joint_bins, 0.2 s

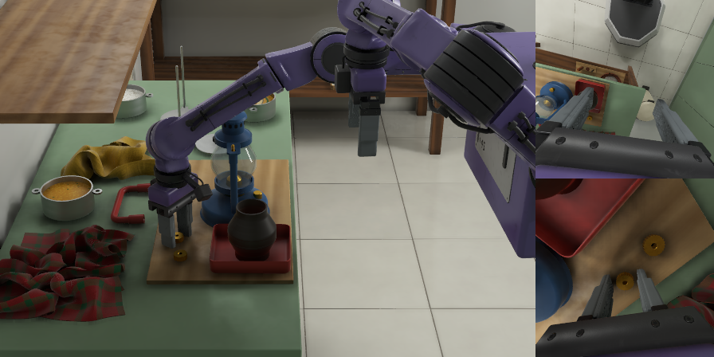R joints 98 2 13 39 4 -70 65, 662 -215 25, 0 0 -100, 61 79 0, 39. L joints 135 18 78 108 102 99 -128, 343 -18 332, 0 0 -100, 0 100 0, 94. Torso joints 732. Base. Camera 569 1257 972, -5 -87 -49, -100 6 0

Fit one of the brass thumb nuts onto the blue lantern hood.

128 128 128 129 128 128 128 1 128 128 128 128 128 128 128 255 128 128 128 128
